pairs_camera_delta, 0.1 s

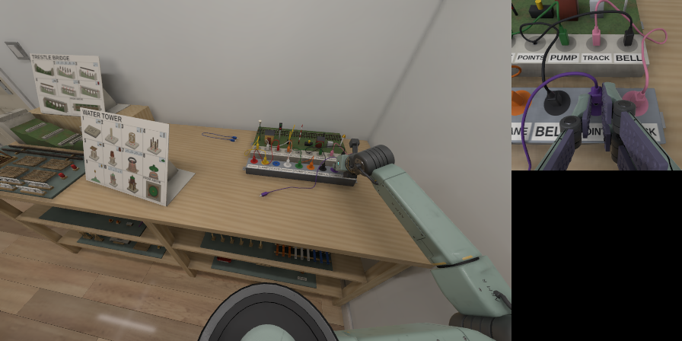R 336 -16 692, 11 4 99, 99 11 -12, 11. Base. Camera 536, 0 -73 -68

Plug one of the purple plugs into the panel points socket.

position x=+0 y=+7 z=+6 rotation rx=-3.0 ry=-0.2 rz=+0.2 grip=-11 | base forward=+0 left=+0 turn_left=+0.0
